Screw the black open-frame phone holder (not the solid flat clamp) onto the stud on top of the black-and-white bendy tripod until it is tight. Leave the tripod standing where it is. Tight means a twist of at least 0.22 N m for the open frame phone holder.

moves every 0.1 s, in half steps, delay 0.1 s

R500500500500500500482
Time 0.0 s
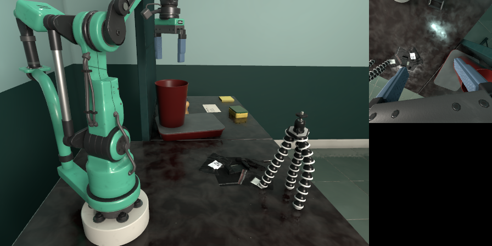C523 R492521415500600500426500567076

R490514496498492502500
R477534494495482505500
R459560489491468506500
R444580484486456508500
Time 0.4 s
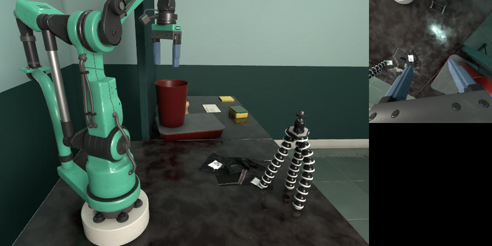C523 R489525414498600498420500560058

R436592481484448509500
R434596480482448509500
R436598481481448507500
R440594481483450505500
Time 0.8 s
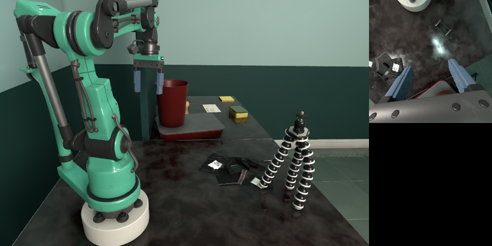C523 R474548409496598482403500523058

R440596481483450503500
R444596482482452501500
R447600480482452499500
R449600481484454499500
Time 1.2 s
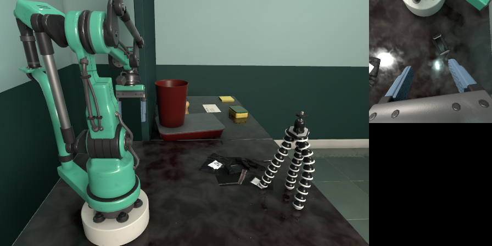C523 R463566405503595470400500491058

R457594480486462500500
R469584482490470498500
R482566487494482499500
R494546491496492499500
